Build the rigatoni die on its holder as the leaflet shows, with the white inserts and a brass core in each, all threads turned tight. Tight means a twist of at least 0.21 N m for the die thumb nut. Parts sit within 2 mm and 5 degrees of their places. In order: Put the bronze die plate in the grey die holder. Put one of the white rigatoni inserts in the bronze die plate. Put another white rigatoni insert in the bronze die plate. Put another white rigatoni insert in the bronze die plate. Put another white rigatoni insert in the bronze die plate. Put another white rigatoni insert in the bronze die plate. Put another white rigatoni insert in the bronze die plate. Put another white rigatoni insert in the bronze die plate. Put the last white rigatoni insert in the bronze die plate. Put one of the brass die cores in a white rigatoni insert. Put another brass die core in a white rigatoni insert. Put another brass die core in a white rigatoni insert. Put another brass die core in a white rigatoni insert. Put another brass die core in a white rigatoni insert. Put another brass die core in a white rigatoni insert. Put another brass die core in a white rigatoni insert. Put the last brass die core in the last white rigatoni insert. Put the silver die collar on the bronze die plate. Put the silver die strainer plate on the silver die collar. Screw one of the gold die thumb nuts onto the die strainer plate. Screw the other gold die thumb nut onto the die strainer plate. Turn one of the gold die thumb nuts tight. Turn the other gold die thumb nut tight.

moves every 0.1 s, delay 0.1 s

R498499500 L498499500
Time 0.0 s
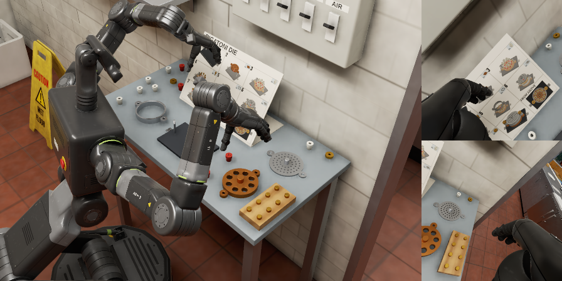C542 R521720495500600500589500546096t515488623i521606624m504606625r487607622l472604602e478729437 L494733609500600500411500454096t515512623i521394624m504394625r487393622l472396602e422710655

Lm500502500
Li498500500m500519499r500511501l500502501
R499498501 L499499501i496500500m500544485r500542494l502524507
Li495500500m501555462r502563467l506554496
Lm502541456r503551448l507561468
Li498500500m502518469l504537454
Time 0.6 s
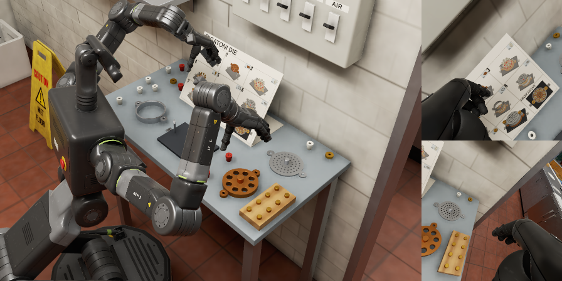C542 R522720496500600500589500546096t515488623i521606624m504606625r487607622l472604602e478729437 L494733609500600500411500454076t515512623i517395624m505447599r488449603l476437606e422710655

R498499500 Lm501504487l502511463
Lm500501494l500500484
Lm500500495r500499495l501500495
Rm500498500 Ll500500498
Ri498500500m500481499r500489501l500498501
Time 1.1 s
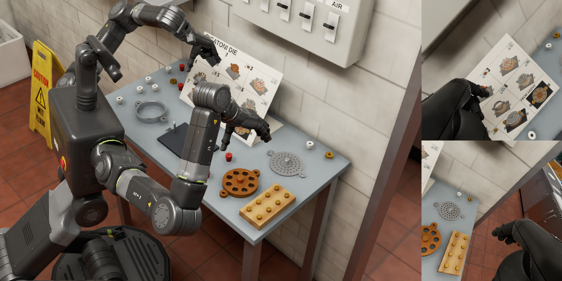C542 R521720495500600500589500546096t515488623i521606624m504606625r487607622l472604602e478730437 L494733609500600500411500454072t515512623i515395624m506456575r490460568l479461560e422710655

Ri496500500m500456485r500458494l502476507 Lr500500499
Ri495500500m502445462r502437467l506446496
Rm502459456r503449447l507439468
Ri498500500m502482469r502476457l505461455
Rl501488464
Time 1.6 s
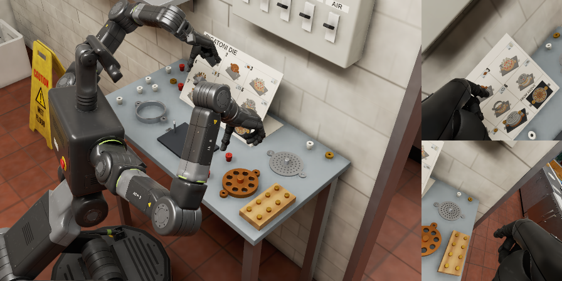C542 R521720495500600500589500546072t515488623i516604624m506545585r490540580l478541587e478730437 L494733609500600500411500454072t515512623i515394624m506456574r490460566l479461560e422710655

Rm500499494r500500496l500500486
Rm500500495r500500498l501500497
Rr500500498l501500498 B500496503
Rr500500498 B499487512
Rr500500498 B497474523
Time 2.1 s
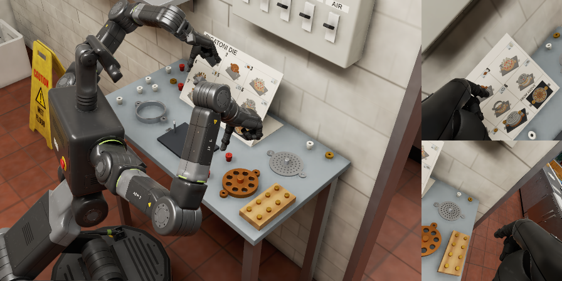C542 R522720496500600500589500546072t515488623i516605624m506544575r490539570l479538563e479730437 L494733610500600500411500454072t515512623i515394624m506456574r490460566l479461560e422710654

Rr500500498l500501499 B496462533
B496454540
Rr500501499l500501499 B496449545
Rr500501499 B496448547
B497451544
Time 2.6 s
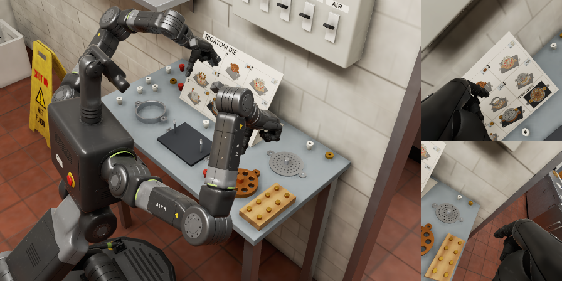C542 R535720493500600500582500557072t515488623i516605624m506544574r490539567l479539560e500730430 L493733602500600500418500443072t515512623i515394624m506456574r490460566l479461560e416710638

B497457539
B497467530
B498477520
B499489509
hold
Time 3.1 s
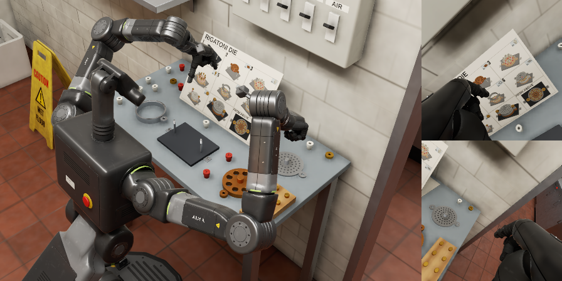C542 R550720493500600500574500568072t515488623i515605624m506544574r490540567l479539560e523729426 L494733596500600500426500432072t515512623i515394624m506456574r490460566l479461560e411710621

hold
hold
hold
hold
hold
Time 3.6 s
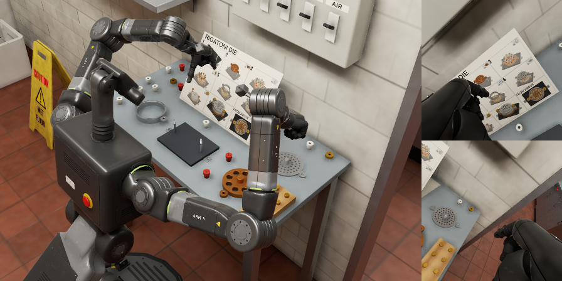C542 R550720493500600500574500568072t515488623i515605624m506544574r490540567l479539560e523730426 L493733596500600500426500432072t515512623i515394624m506456574r490460566l479461560e412710621

hold
hold
R496504504t500505501i500496501 L498499500
R494512507t500510501i500490501
R491522513500496500500t500512501i500489501
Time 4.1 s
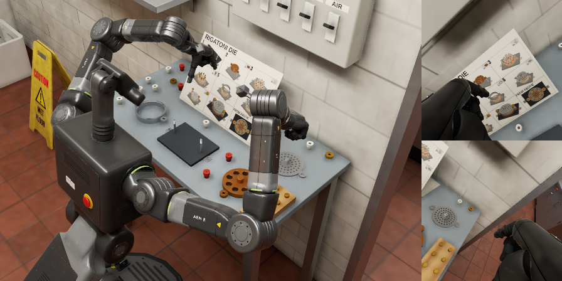C542 R549721494500600500574500568070t515489623i516604624m506544574r490540567l479539560e523730426 L493733596500600500427500432072t515512623i515394624m506456574r490460566l479461560e412710621

R488529519500492500500t500508501i500495501
R485536523500487500500t500513501i500487501m500500499r500500498l500500499
R484539526500483500500t500502500i500497500m501500500r500500499
R483541527501479500500t500502499i500498499m500500501
R483542527501476500500t500507500i500494500m500499500
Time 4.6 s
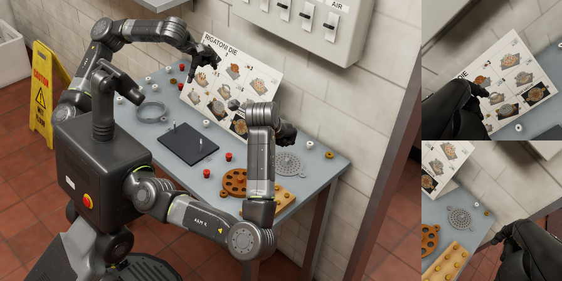C542 R544737504500600499561501579045t515506625i516587626m506544574r490540566l479539559e524737424 L493733596500600500427500432072t515512623i515394624m506456574r490460566l479461560e412710621

R484542526501474500500t501526498i501475498m500500497r500501498l501500498
R484542527500473500500t500499500i500501500m500501500r500500501l500500501
R483542527500473500500m500500501r500500501
R483543527501473500500i499515500m500500502e504501507
R483542527501474500500
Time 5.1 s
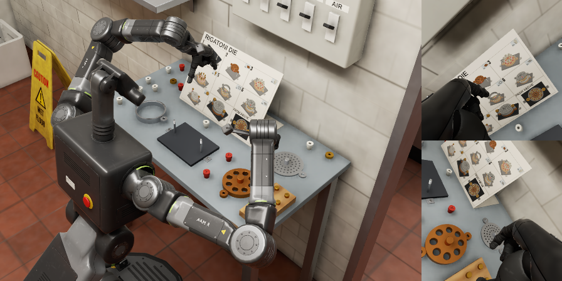C542 R536760518500600499519501598038t515511625i516584626m506544574r490540566l478539559e525742424 L493733596500600500427500432072t515512623i515394624m506456574r490460566l479461560e412710621

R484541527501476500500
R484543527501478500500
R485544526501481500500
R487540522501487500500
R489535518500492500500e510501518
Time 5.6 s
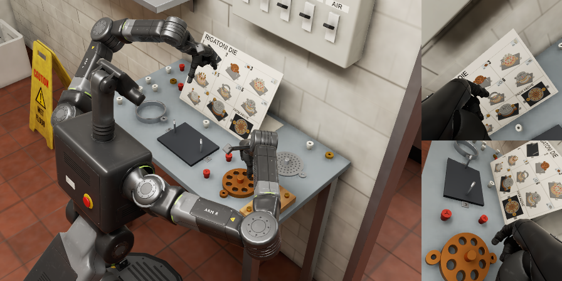C542 R528783532500600500478500598047t515505625i515589625m506544574r490540566l478539560e530741433 L493733596500600500427500432072t515512623i515394624m506456574r490460566l479461560e412710621

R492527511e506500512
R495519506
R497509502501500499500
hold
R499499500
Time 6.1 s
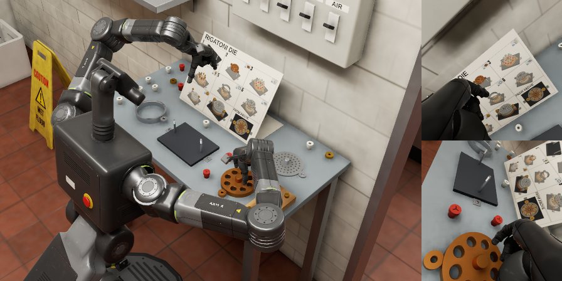C542 R525796538500600500471500596047t515505625i515589625m506544574r490540566l478539560e534742438 L493733596500600500427500432072t515512623i515394624m506456574r490460566l479461560e412710620

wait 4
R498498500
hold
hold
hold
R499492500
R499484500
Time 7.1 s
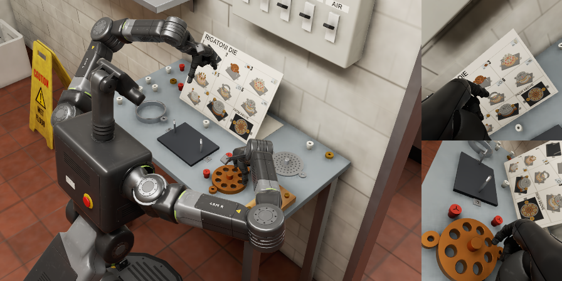C542 R525796538500600500471500596047t515505625i515589625m506544574r490540566l478539560e533742438 L493733596500600500427500432072t515512623i515394624m506456574r490460566l479461560e412710621

R499475500
R499471500
R498473501
R498479501
R499489500
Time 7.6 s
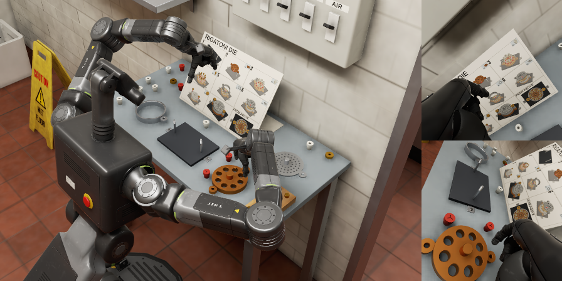C542 R525784538500600500471500596047t515505625i515589625m506544574r490540566l478539560e533740438 L493733596500600500427500432072t515512623i515394624m506456574r490460566l479461560e412710621

hold
hold
hold
B497503500
B487510500
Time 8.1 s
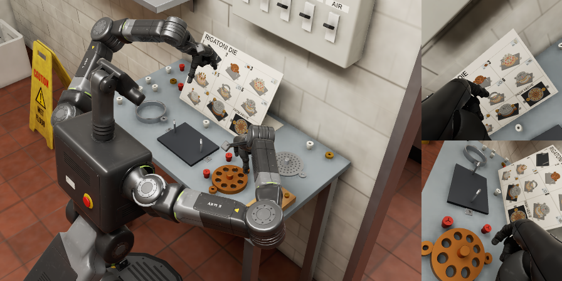C542 R525782538500600500471500596047t515505625i515589625m506544574r490540566l478539560e533739438 L493733596500600500427500432072t515512623i515394624m506456574r490460566l479461560e412710621

B475519500
B465527500
B460531499
B461529499
B469523500
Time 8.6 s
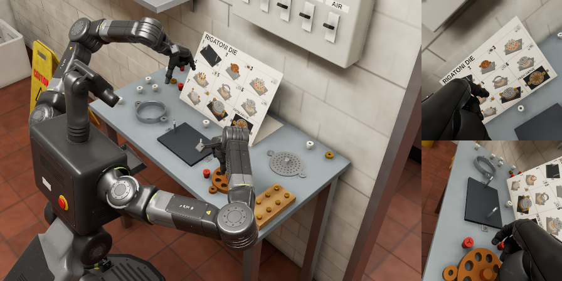C542 R503781536501600500471500596047t515505625i515589625m506544574r490540566l478539560e515739436 L471732594500600500426500432072t515512623i515394624m506456574r490460566l479461560e393710619

B481515500
hold
hold
hold
hold
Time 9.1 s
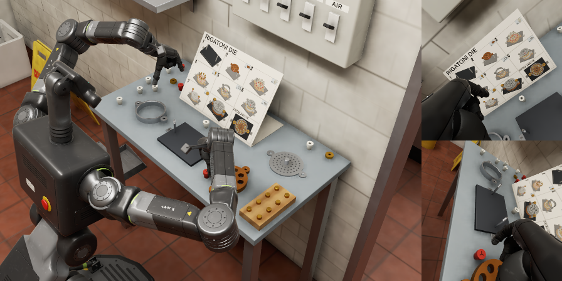C542 R497782535500600500471500596047t515505624i515589625m506544574r490540566l478539560e504739436 L465733594500600500426499432072t515512623i515394624m506456574r490460566l479461560e383710618

hold
hold
hold
hold
hold
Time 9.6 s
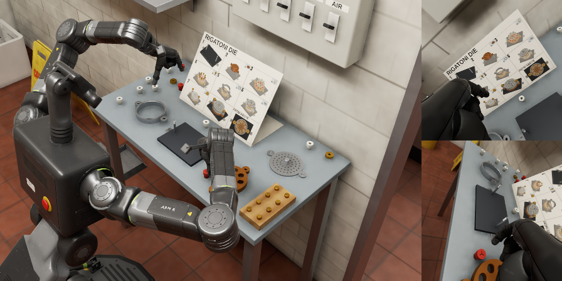C542 R496782535500600500471500596047t515505624i515589625m506544574r490540566l478539560e504739435 L464733593500600500426500432072t515512623i515394624m506456574r490460566l479461560e383710618

hold
R505502502
R512505505500502500500
R514506506500511500500
R513506505500522500500
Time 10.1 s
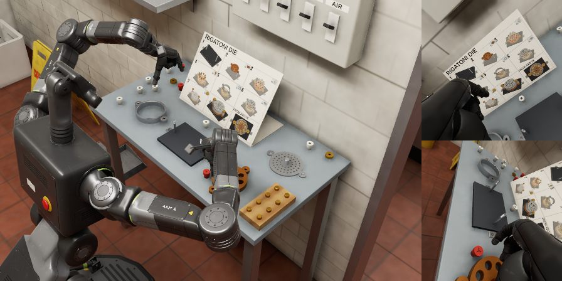C542 R501784537500600500477500597047t515505625i515589625m506544574r490540566l478539560e505740436 L464733593500600500426500432072t515512623i515394624m506456574r490460566l479461560e383710618

R510504503500530499500
R508503503500534499500
R507502503500536499500e500493502
R506503503500536500500e502491507
R506502503501536500500e503490512
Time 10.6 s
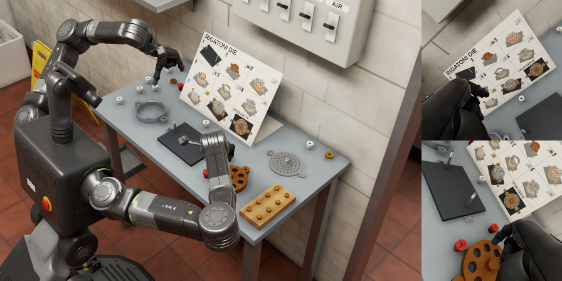C542 R505786538500600500529500596047t515505624i515589625m506544574r490540566l478539560e504738436 L464733593500600500426500432072t515512623i515394624m506456574r490460566l479461560e383710618

R506503503500536500500e506491518
R506503503500535500500e507491523
R506502503500536499500
R506504503500536499500
R507505504500534500500
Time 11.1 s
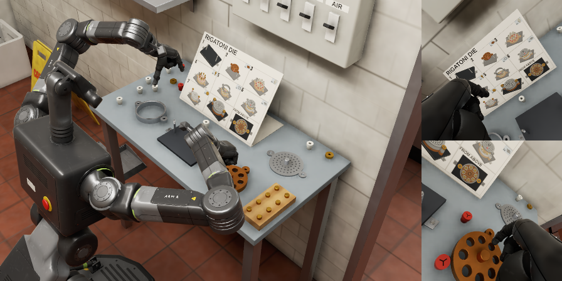C542 R509788539500600500581500559047t515505625i515589625m506544574r490540566l478539560e507734445 L464733593500600500426500432072t515512623i515394624m506456574r490460566l479461560e383710618

R511508504500526500500
R514512505500518500500e503497521
R512514504e502501514
R508513503500503500500
R504507501
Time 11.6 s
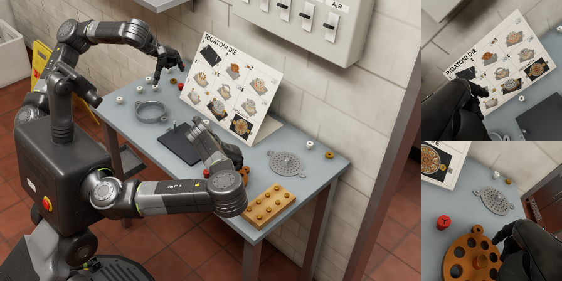C542 R516794541500600500596500528047t515505624i515589625m506544574r490540566l478539560e510732458 L465733593500600500426500432072t515512623i515394624m506456574r490460566l479461560e383710618

hold
R499499500
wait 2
R498505501 Lt500495501i500505501
R498512501499499499500 Lt500489502i500510502
R499517501 Lt500488501i500511501
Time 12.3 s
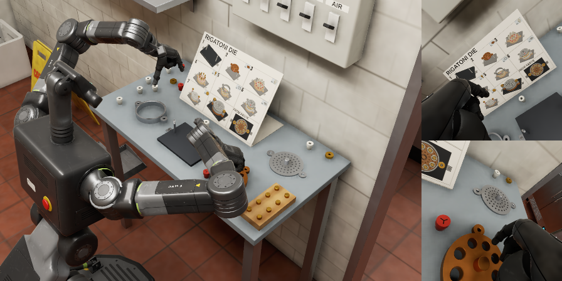C542 R516797542500600500596500528047t515505625i515589625m506544574r490540566l478539560e510734458 L464733593500600500426500432070t515511623i515396624m506456574r490460566l479461560e383710618

R499516501 Lt500487500i500513500
R499513500 Lt500490500i500511500
R499508500 Li500501500
R499503500500497500500 Lt500488500i500512500m500500499r500500499l500500499
R499500500500493500500 Lt500498500i500503500m500500501r499500500l501500500
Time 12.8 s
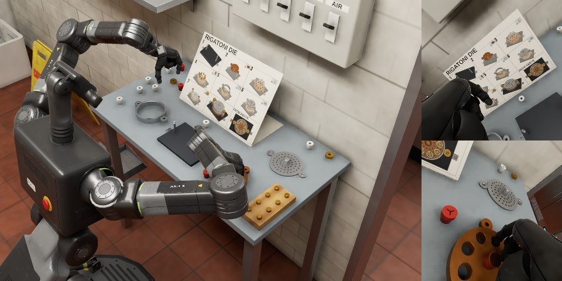C542 R516805542500600499596500528047t515505624i515589625m506544574r490540566l478539560e511737460 L465733593500600500426500432044t515494625i516413626m506456574r490460566l479461560e383710618

R499499500500490500500 Lt500498500i500504500m500500501r499500500
R499498499500488500500
R499498500500486500500t498499500e498500487
R498498500501485500500 Lr501500500
R498499500501483500500t495497499i502502500
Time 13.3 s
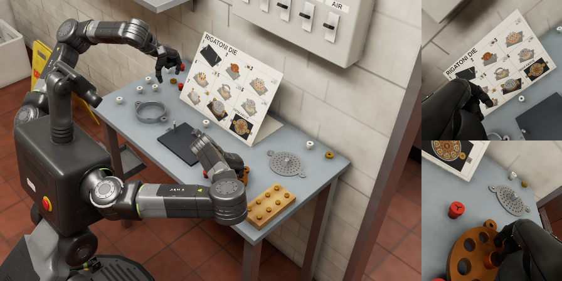C542 R517805542500600499589500545044t519506625i513588625m506544574r490540566l478539560e510738455 L465733593500600500426500432038t515489625i515417626m506456575r489460566l479461560e383710618

R498499500500482500500t494497499
R499499500500482500500t492496499i503503500
R499499500500482500500
R499499500500482500500t491495499e497500487
R499498500500482500500t491494499i503504500
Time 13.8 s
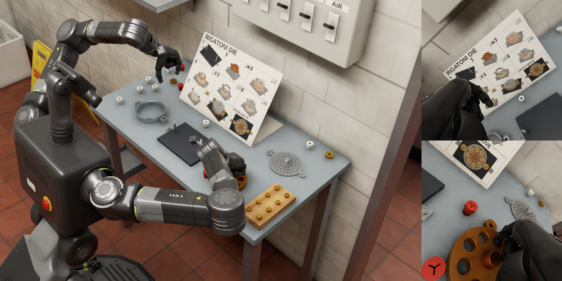C542 R516805542500600500573500569044t518507624i514588625m506544574r490540566l478539560e509740448 L464733593500600500426500432037t515489625i515417626m506456575r490460566l479461560e383710618

R499498500500483500500t491494499
R499498500500484500500
R498499500500485500500t492493499
R498499500500486500500t492493499i502505500
R498499500500487500500i502506500
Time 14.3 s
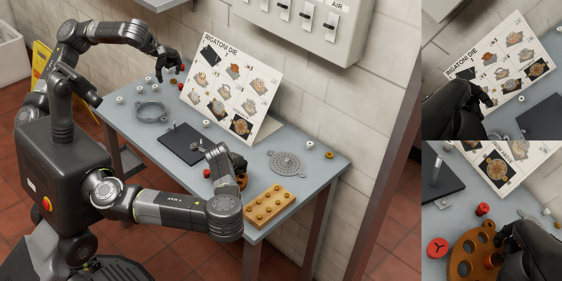C542 R517805542500600500551500586044t515506624i515587625m506544574r490540566l478539560e508740444 L465733593500600500426500432037t515489625i515417626m506456575r490460566l479461560e383710618

R499499500500490500500t493493499
R499498500500499500500t493492499
R499496500500507500500i502507500e500494503
R498491500e500492503
R498486500500502500500t499497500i500502500e499494500
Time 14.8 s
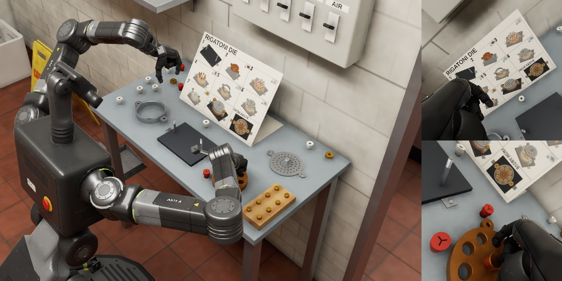C542 R516805542500600500545500589047t512505625i516589626m506544574r490540566l478539560e507740443 L465733593500600500426500432037t515489625i515417626m506456575r490460566l479461560e383710618

R498484499t503515500i499486500m500500498r500500498l501500498
R499480499t506533497i501467496m500500497r500500497
R499482496t506547490i503455489m500500497r500500497l501500497
R498485492t502492500i499509500m500500502r500500502l500500501 L499500500
R497491484t500473502i498529503m500500502r500500502 L503504498
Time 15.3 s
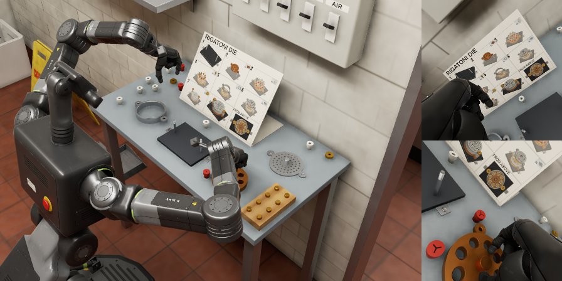C542 R516797541500600500547500588005t515532622i517560622m506544572r490540564l479539558e506737441 L465733593500600500426500432037t515489625i515417626m506456575r490460566l479461560e383710618

R497495480500501500500t499467504m500500502 L509510494
R499498482502507501500 L516517490499503499500
R499499488504514502500 L522523487498506499500
R499499492505517502500 L527530486496510499500
R498499494505518503500 L530533484494514498500
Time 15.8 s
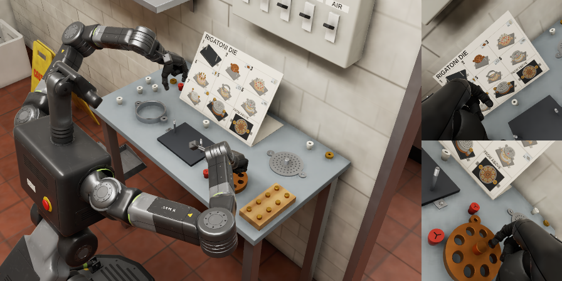C542 R516795533499600503555498583047t515504624i515589625m506544574r490540566l479539559e503740433 L471740589500600498424499435037t515489625i515417626m506456575r490460566l479461560e389713617

R499500494505518503500 L530532484493515497500e516523503
R498499495505518503500 L528529485493516496500e515524503
R498499494505518502500e499501498 L527528485493516496500
R498500494504518503500 L526529486492517497500
R499498495505518503500 L526525486493517496500
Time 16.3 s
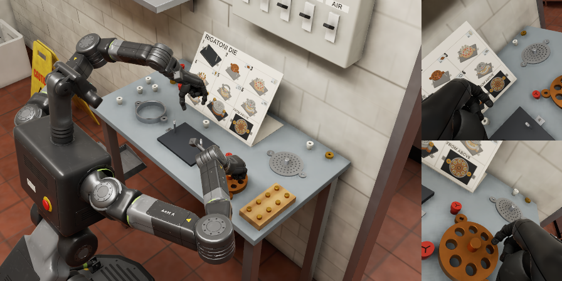C542 R515795530496599513579495561047t515504624i515589625m506544574r490540566l479539559e501742430 L487757581502599487409496458037t515489625i515417626m506456575r490460566l479461560e398726618

R498500495505518503500 L525527487493516497500
R498500495505518502500 L526527487493516497500
R498500495505518502500 L527529486493516497500
R498500495505518503500 L529531485493516496500
R498499494505518503500 L529533484493515496500
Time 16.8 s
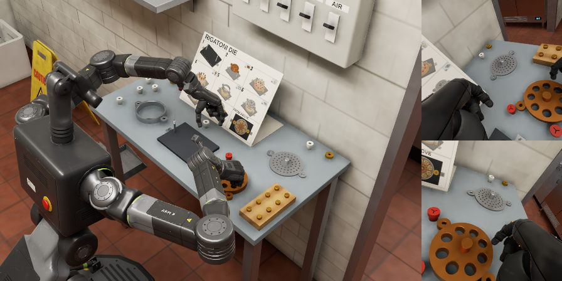C542 R515795528498597524595494532047t515504624i515589625m506544574r490540566l479539559e502743430 L501772573500597474401496488037t515489625i515417626m506456575r490460566l479461560e407741616

R498499494505518503500 L528534485494513497500
R498500494505518503500 L526533486495511498500
R498500493504517502500e503497505 L521530488497506498500
R497501491504515502500e501497503 L515527491499502499500
R497502489503510501500 L508522495
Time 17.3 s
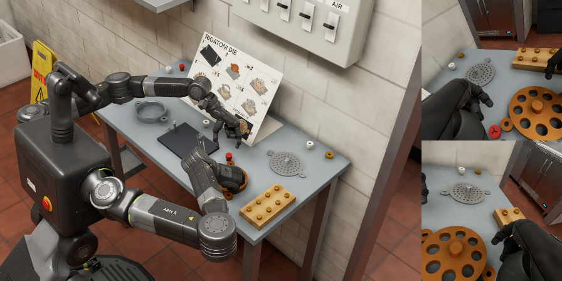C542 R515796525502594533600498500047t515504624i515589625m506544574r490540566l479539559e503743432 L516789565496594465400500509037t515489625i515417626m506456575r490460566l479461560e418756605

R498503488 L503517497e503506495
R498502492 L500508499
L499501500
hold
R499499500
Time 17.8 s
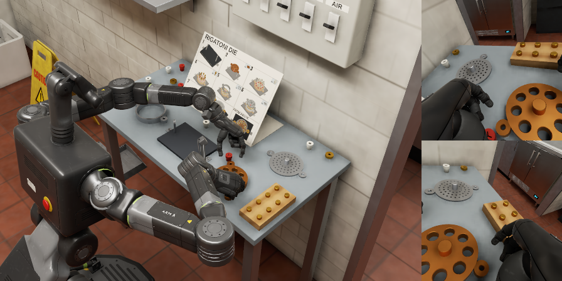C542 R515797521504593535600499491047t515504624i515589625m506544574r490540566l479539559e501744429 L518797563497594465400500510037t515489625i515417626m506456575r490460566l479461560e420759603

L499499500
R499501500t500505500i500494500 L499503498t500496500i500504500
R500504502 L499510494
R500508503499499501500t500505500 L499516492500499500500i500505500e501503498
R500511504t500504500i500495500 L498519492t500496500i500505500e501501499
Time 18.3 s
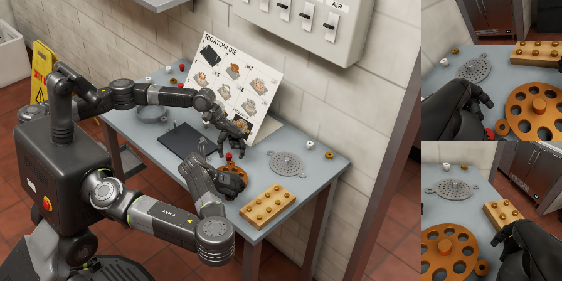C542 R515799521504594535600500491041t515508624i515584625m506544574r490540566l479539559e502744430 L518800562497594465400500509033t515486625i515421626m506456575r490460566l479461560e420760602

R500513505t500504500i500495500 L498517493i500505500e500503498
R499514505t500504500i500495500 L498512495t500496500i500505500
R499512505t500504500i500495500 L499506497t500496500i500506500
R499509504t500503500i499495500 L499502499t499495500i499506500
R499506503t500504500i499495500 Lt499495500i499506500
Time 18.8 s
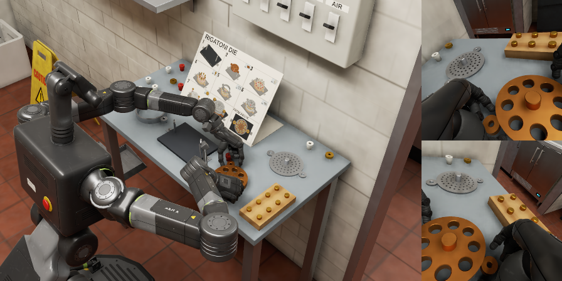C542 R515806524503594534600500492031t515514624i515577625m506544574r490540566l479539559e504745434 L518806559497594465400500508025t516482625i516429626m506456575r490460566l479461560e420762602

Rt500504500i500495500 Lt500494500i500506500
Rt500504500i500495500 Lt499493500i500507500
Rt500505500i500495500 L499501500t500493499i501507499
Rt500505500i500495500 Lt499492499i500507499
Rt500505500i500495500 Lt499493499i500502499
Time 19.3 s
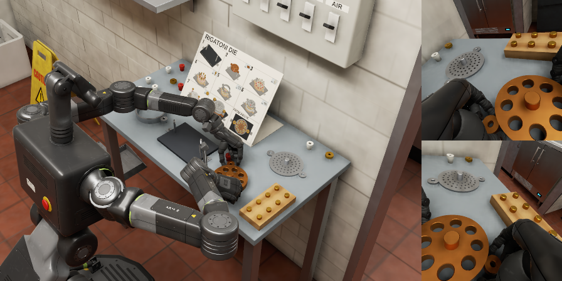C542 R515806524502594535600500492026t515516625i515571625m506544574r490540566l479539559e504745434 L518806559497594465400500508016t516477625i515436626m506456575r490460566l479461560e421762602

Rt500505500i500494500 Li500501500
Rt500506500i500494500 Lt499494500
Ri500494500 Lt499493500
Rt499506500i500493500
Rt500506500i501493500 Lt499491499
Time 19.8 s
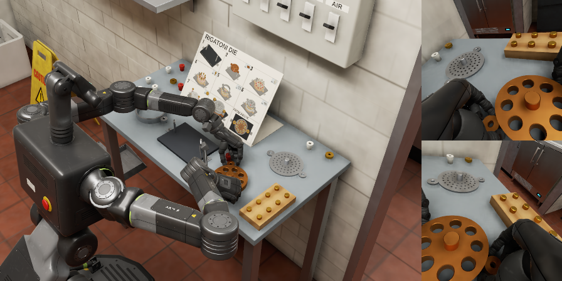C542 R516806524503594535600500492017t516522625i515565626m506544574r490540566l479539559e504745434 L518806559497594465400500508012t516473625i515436626m506456575r490460566l479461560e421762602

Rt500506499i501492499 Lt499490499
Rt500506500i501490499 Lt499490499
Rt500506500i501493499 Lt499489498
Rt501509498i502487496 Lt501485496i502512497m500500499r500500499
Rt503526491i506472487m500500498r500501498l500500498 Lt503470488i505528489m500500497r500500497l500500498
